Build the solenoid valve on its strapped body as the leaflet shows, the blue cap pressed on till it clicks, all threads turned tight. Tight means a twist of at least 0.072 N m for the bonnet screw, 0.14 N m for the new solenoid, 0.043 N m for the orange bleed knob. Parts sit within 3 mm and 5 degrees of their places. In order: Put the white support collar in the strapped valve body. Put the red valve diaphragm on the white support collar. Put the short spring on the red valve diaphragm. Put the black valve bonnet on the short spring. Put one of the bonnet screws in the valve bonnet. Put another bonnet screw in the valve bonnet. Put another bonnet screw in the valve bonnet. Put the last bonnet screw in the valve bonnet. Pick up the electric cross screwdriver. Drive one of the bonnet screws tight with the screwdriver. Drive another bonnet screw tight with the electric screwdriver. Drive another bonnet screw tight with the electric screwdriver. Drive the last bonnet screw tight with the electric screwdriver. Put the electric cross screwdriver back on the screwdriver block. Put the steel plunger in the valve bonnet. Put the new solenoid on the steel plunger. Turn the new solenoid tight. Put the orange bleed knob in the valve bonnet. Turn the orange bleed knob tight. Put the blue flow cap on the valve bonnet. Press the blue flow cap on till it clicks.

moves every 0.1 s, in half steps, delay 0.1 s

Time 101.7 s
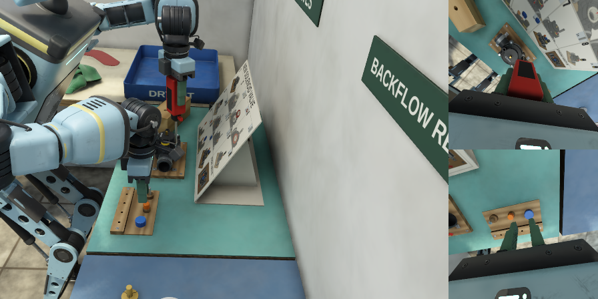C532 R459652435501600501505501400024e408588378 L471618496501600500560499420042e457572572

hold
L503516500
hold
hold
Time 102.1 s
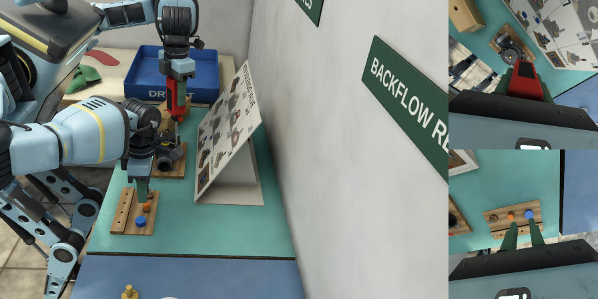C532 R459652435501600501505501400024e408588378 L471618496501600500560499420042e457573572

L500516500
hold
hold
hold
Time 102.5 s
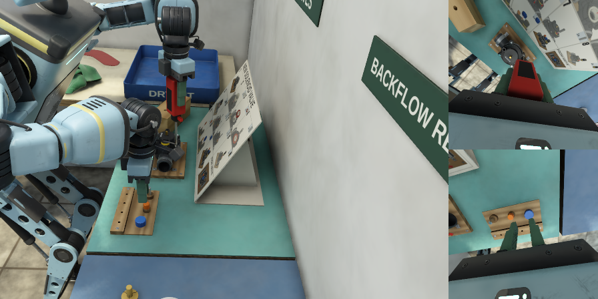C532 R459652435501600501505501400024e408588378 L471618496501600500560499420042e457573572

L503516500
hold
hold
L501516499
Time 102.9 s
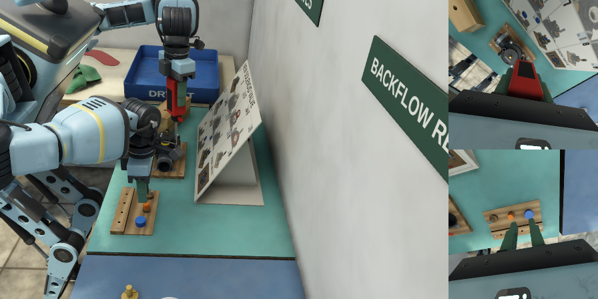C532 R459652435501600501505501400024e408588378 L471618496501600500560499420042e457573572

hold
hold
hold
L500516500
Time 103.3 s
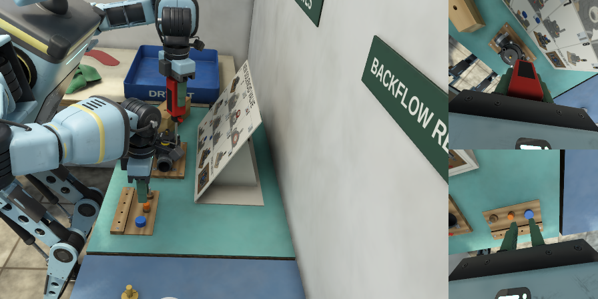C532 R459652435501600501505501400024e408588378 L471618496501600500560499420042e457573572

hold
hold
hold
hold
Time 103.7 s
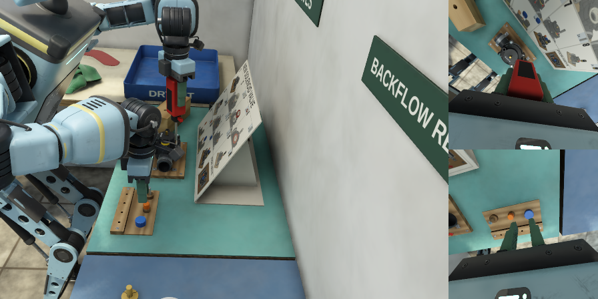C532 R459652435501600501505501400024e408588378 L471618496501600500561499421042e457573572

hold
L501516499
hold
hold
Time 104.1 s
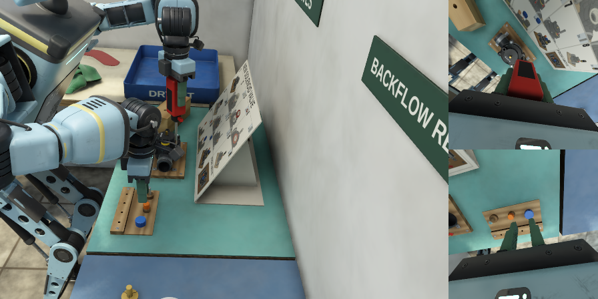C532 R459652435501600501505501400024e408588378 L471618496501600499561499421042e457573572

L501512499500498500500
L501506499500492500500
L501494499
L500478500
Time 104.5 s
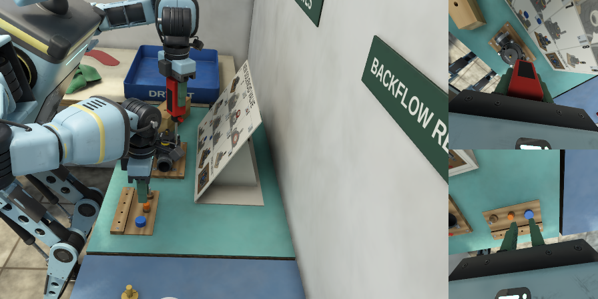C532 R460652435501600501505501400024e408588378 L471618496501600500564500423042e457573572

L493452507
L480436517
L461450537
L445474553
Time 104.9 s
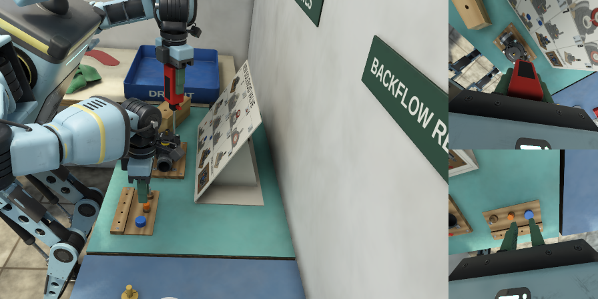C532 R460652435501600501505501400024e408588378 L467608500501600500564499423042e455567576

L441500557
L447518551
L462530533
L480532517
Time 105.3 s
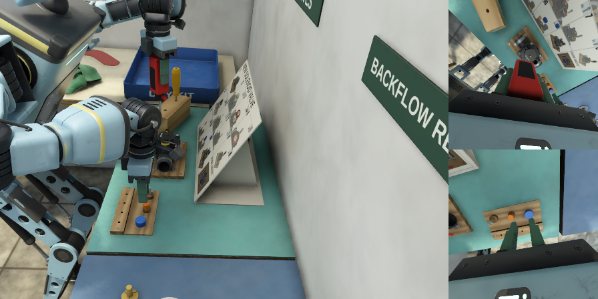C532 R460652435501600501505501400024e408588378 L456611510501600499564499423042e455568587

L493524504
L499514501
hold
L500500500
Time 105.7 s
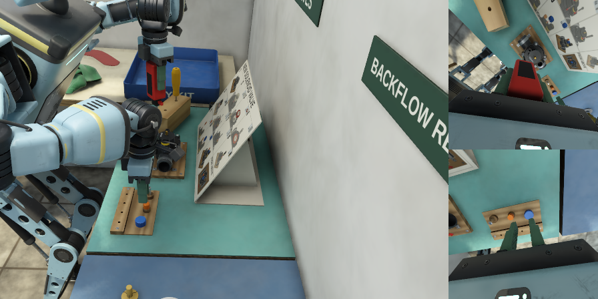C532 R460652435501600501505501400024e408588378 L455614511501600500564499423042e456570588

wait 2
L500504500
L500516500
L500522500
L500518500
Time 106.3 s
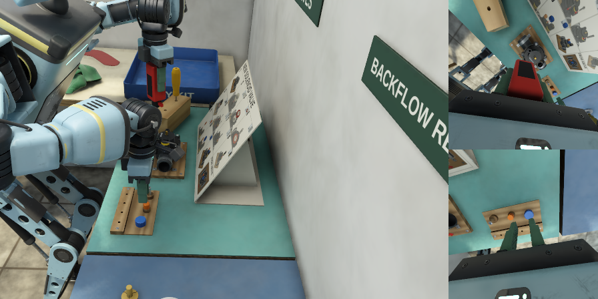C532 R460652435501600501505501400024e408588378 L455617511501600500564499423042e456572588

L501516499
hold
hold
L503516500499500501500
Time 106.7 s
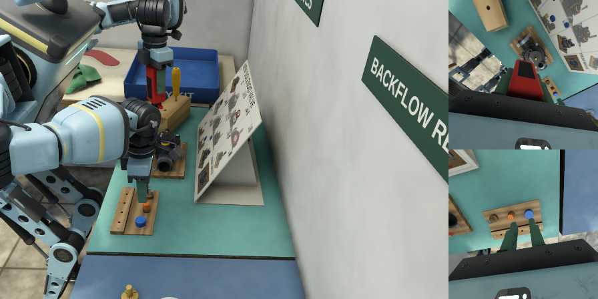C532 R459652435501600501505501400024e408588378 L455617511501600500564499423042e456572588

hold
hold
L501514499500500500500
hold
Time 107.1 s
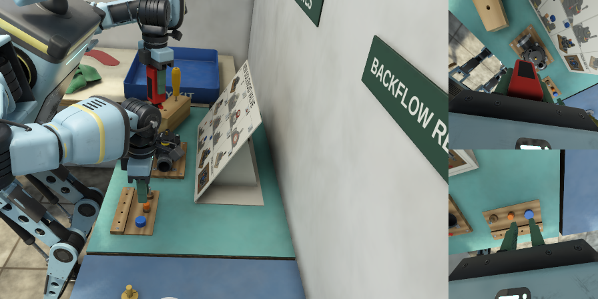C532 R459652435501600501505501400024e408588378 L455617511500600499564499423042e456572588

L501514499
L500516500
hold
hold
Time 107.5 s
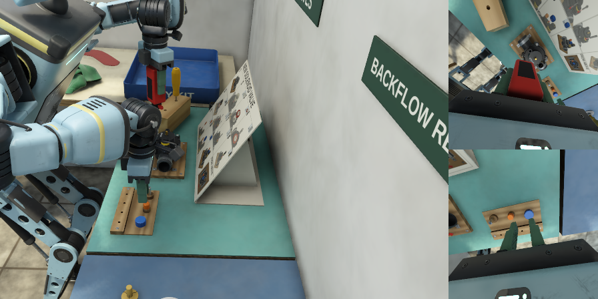C532 R459652435501600501505501400024e408588378 L455617511500600500564500423042e456572588

hold
hold
hold
hold
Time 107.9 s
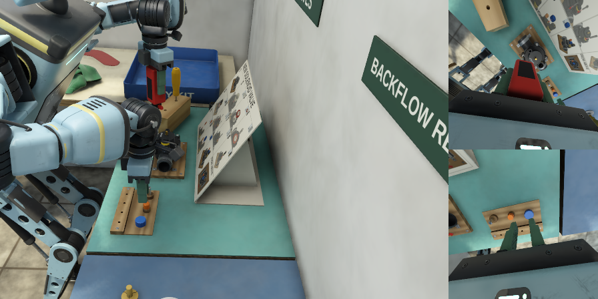C532 R459652435501600501505501400024e408588378 L455618511501600500564499423042e456572588

L501516499
hold
hold
hold
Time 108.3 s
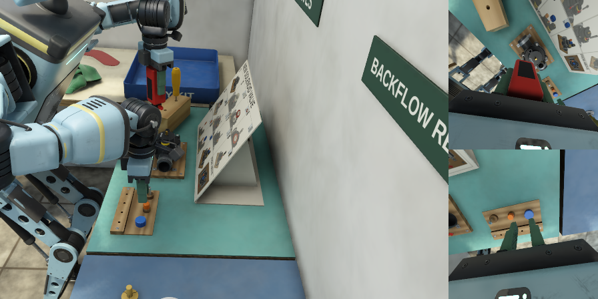C532 R459652435501600501505501400024e408588378 L455618511501600500564500423042e457572588

hold
hold
L501516499
hold
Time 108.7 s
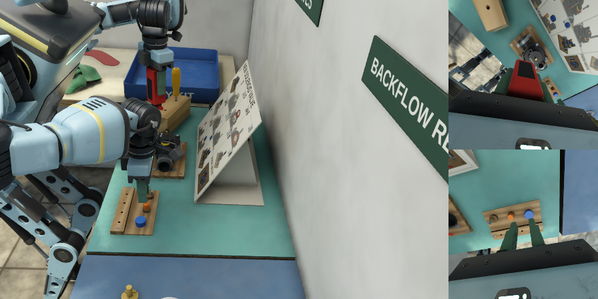C532 R459652435501600501505501400024e408588378 L455618511500600500564500423042e457573588

hold
hold
hold
L500514500
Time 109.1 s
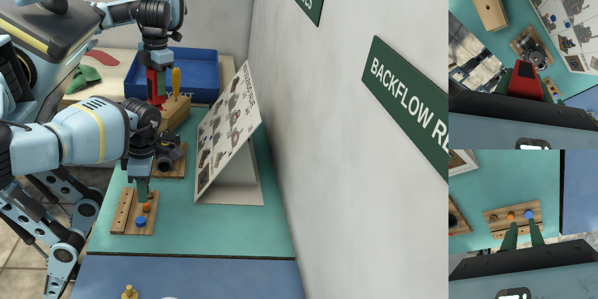C532 R459652435501600501505501400024e408588378 L455618511500600500564500424042e457573588

hold
hold
L501516499
hold
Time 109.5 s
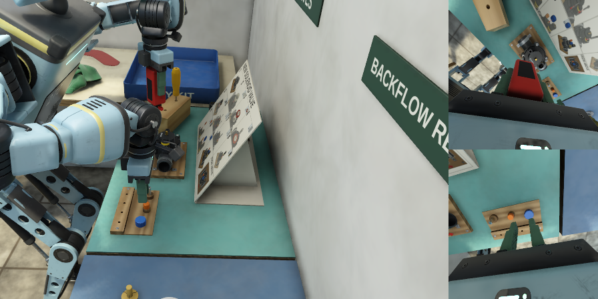C532 R459652435501600501505501400024e408588378 L455618511501600500565499424042e457573588

hold
hold
hold
hold
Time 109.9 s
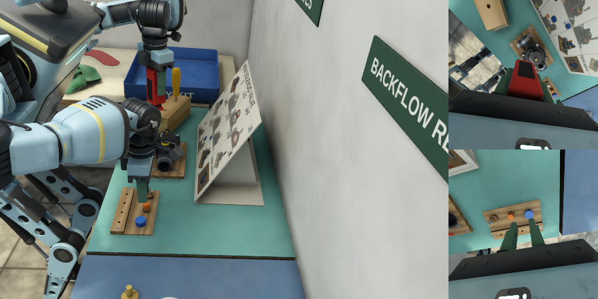C532 R459652435501600501505501400024e408588378 L455618511501600500566499425042e457573588

R502502513 L501510499500498500500
R499502530 L500504500500492500500
R499502555 L500494500499492501500
R498502576 L500482503
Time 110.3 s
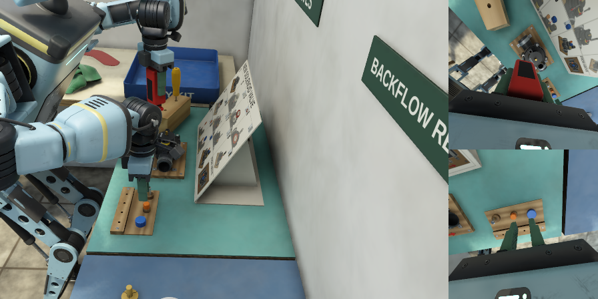C532 R459653439501600501505501400024e413588380 L455618511500600500568500427042e457572588

R497510583 L502466513500494500500
R497520575 L500458528500486500500
R499528550 L501466557500480500500
R499530524 L502478583500478500500
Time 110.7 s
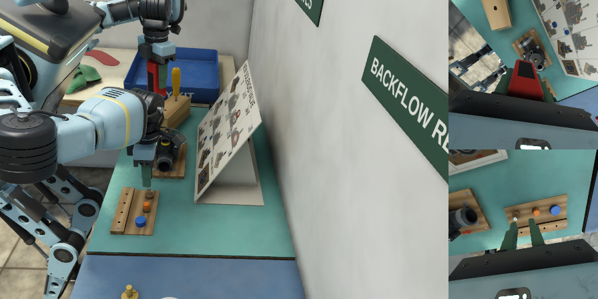C532 R459655454501600500505500400024e424588387 L455613514500600500572500431042e455570591

R500524508 L502488598500472500500
R500514503 L501492602500470500500e467500602
L501496602500470500500
R499502499 L500498598500472500500
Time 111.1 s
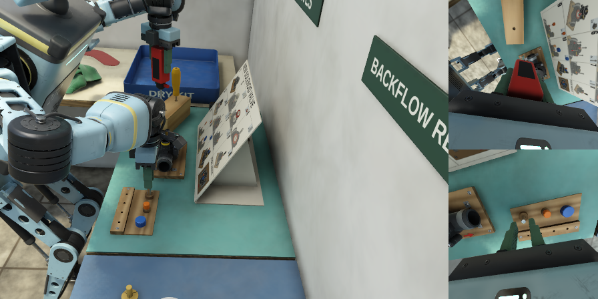C532 R459660458501600500505500400024e427591389 L456610537501600499586499449042e448570615

L500506583501476501500
L501516565501480501500
L502524538501486501500
L502526516500492500500
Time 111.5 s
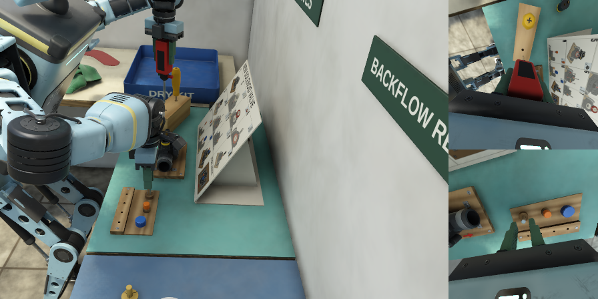C532 R459660458501600501505501400024e426591389 L456612553500600499594500465042e441574628

L501520504
L500510500
hold
hold
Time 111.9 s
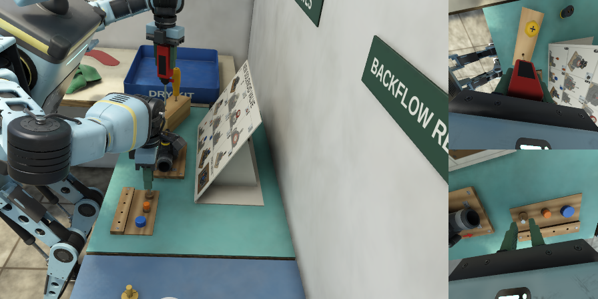C532 R459660458501600501505501400024e426591389 L456616554500600499594500467042e441576629

hold
R500508500 L500506500
R500518500 L499514501e499502501
R500522500 L499520501e497504506
R500520500 L499522501
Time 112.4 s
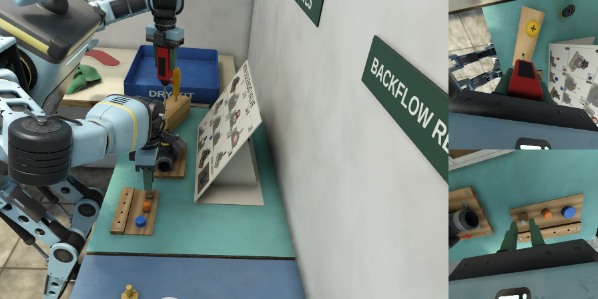C532 R459662458500600500505500400024e427592389 L456618554500600499594500466042e441576630

R500514500 L499528499
R500508500500500500476 L500536500
L500544500500500500500
R499504501 L500548500
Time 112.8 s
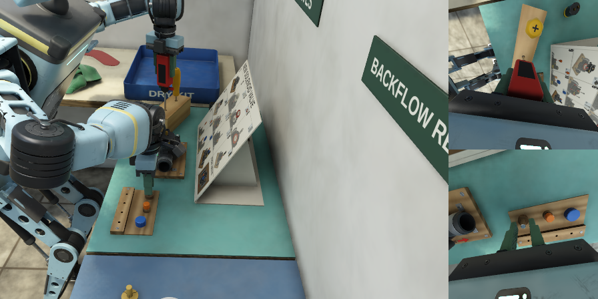C532 R459665458501600500505500400021e427593389 L455624554500600500594500466042e441579630

L499542499
L499532499
L499520499
L500510500
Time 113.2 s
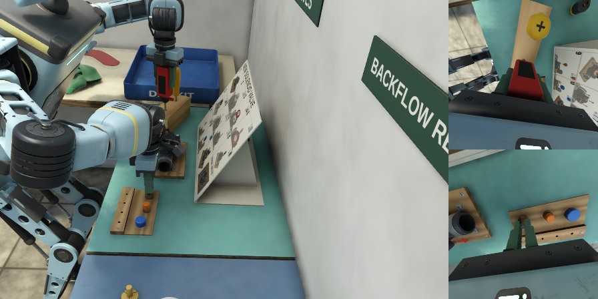C532 R459665458501600500505500400008e427593389 L455633554500600500594500467042e442584631

L500502500
hold
hold
L499502499500500500518
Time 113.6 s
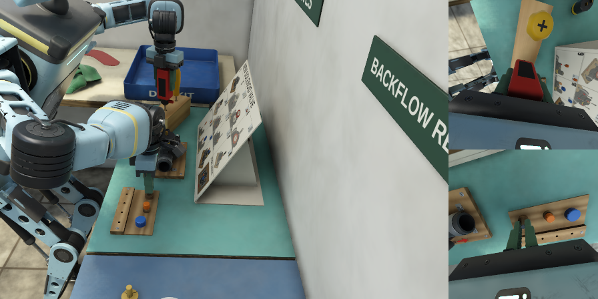C532 R459665458501600500505500400008e427593389 L455635554500600500594500467042e442585631

hold
hold
hold
R499496499 L501494501
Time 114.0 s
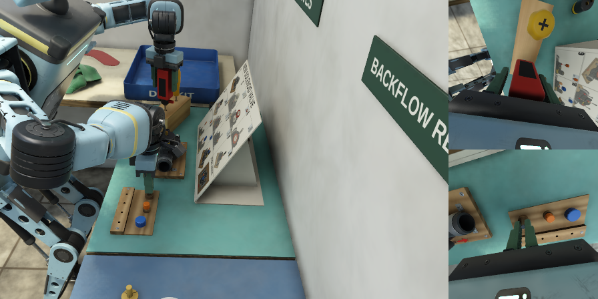C532 R459665458501600500505500400008e427593389 L455635554500600500594499466060e442585631

R499484499 L501482501e499486499
R502464510 L500462500e499474499
R505446527 L499440499
R509438548 L500430500
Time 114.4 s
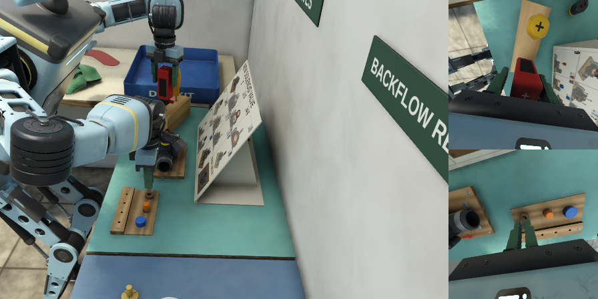C532 R459660459501600501505501400008e427592389 L455629554500600500594500467060e441582631

R512440568e551466553 L500434500
R515442582e559462566 L504444501500496500500e496470496
R515444588e557466570 L507458504500486500500e494472497
R515446588500500500500e552468573 L514466511500476500500
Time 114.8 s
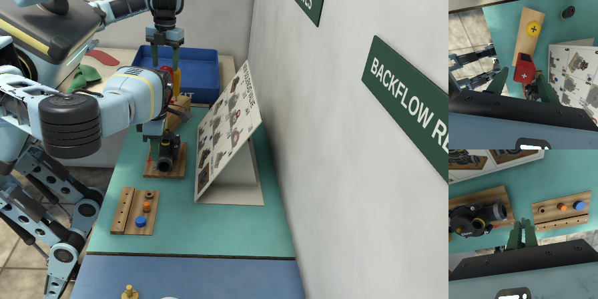C532 R462645477500600500505500400008e440582403 L456615555501600500596499471060e440574629

R515452582e545472572 L526476520500470500500e492488503
R512464571e535478565 L538484526500466500500
R509478559e527490555 L544492532500464500500
R508494544e519496538 L547492532500464500490
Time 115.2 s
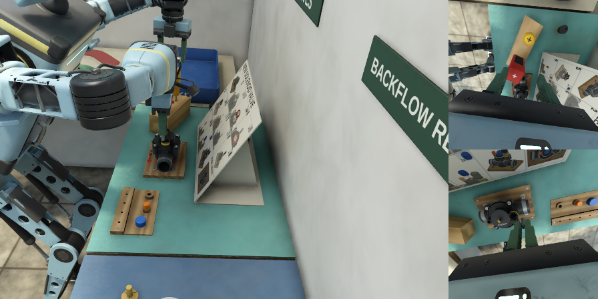C532 R464637493500600500505500400008e448578418 L464611560501600500600499495060e438572631

R503516523e512506523 L543500531500464500500
R503520508 L538498526500464500500
R501516501 L537498525501464499500
R500510500 L537498525501466499500
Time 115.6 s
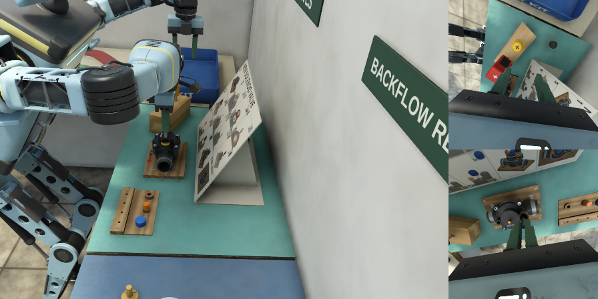C532 R465640496500600500505500400008e449579421 L471610566500600500598500519050e437573633

R499504499 L536500526500466500500
L537500528500464500500
L538498526501464499500
L538500526501464499500
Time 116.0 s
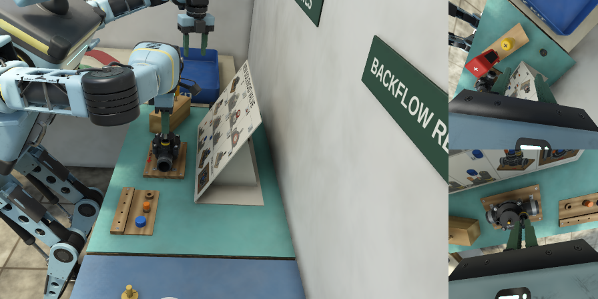C532 R465641496500600500505500400008e449579421 L480610571500600500590500545050e437573633

L538500526500464500500
L539504529500464500500
L538510526500464500500
L536516524500468500500
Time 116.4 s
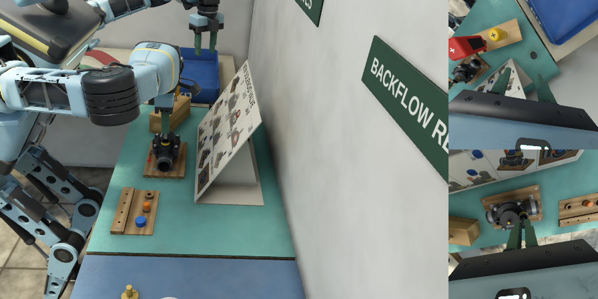C532 R465641496500600500505500400008e449579421 L488611577500600500574500567050e437574633

L531522522501474499500
L530534521501482499500
L527550518e503518503
L521572515e499522507
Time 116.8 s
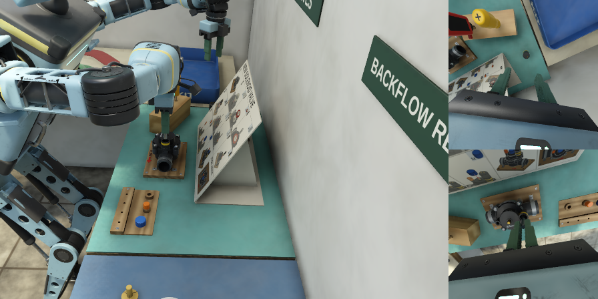C532 R465641496500600500505500400008e449579421 L495617582500600500561500579050e438576633

L511592508
L503602503
L500598500499500499500
L499596501
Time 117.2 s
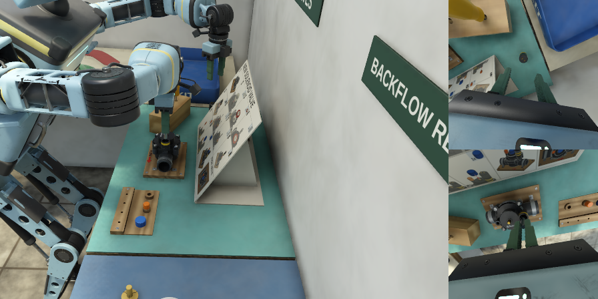C532 R465640496500600500505500400008e449580421 L497637584500600500562500579050e439583634

L500584500
L500564500
L500546500
L500530500
